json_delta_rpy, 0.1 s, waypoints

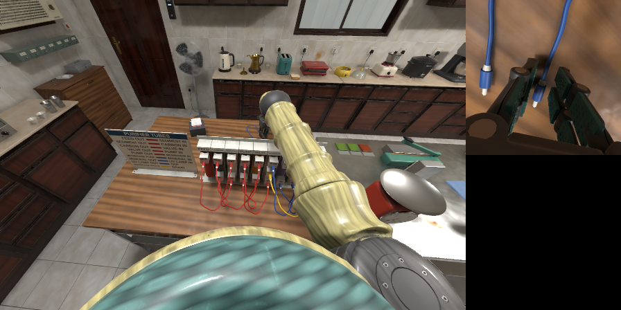R 941 -523 33, -1 0 -100, 2 -100 0, 26. Base. Head -17 48. Camera 127 -25 826, 64 -20 -74, -29 -96 0

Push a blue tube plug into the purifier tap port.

{"arm": {"position": {"x": 0.0, "y": 0.0, "z": -14.0}, "rotation": {"roll": -0.2, "pitch": -0.5, "yaw": 0.3}}, "base": {"forward": 0.5, "left": 0.0, "turn_left": 0.0}, "head": {"pan": -0.5, "tilt": -0.2}}
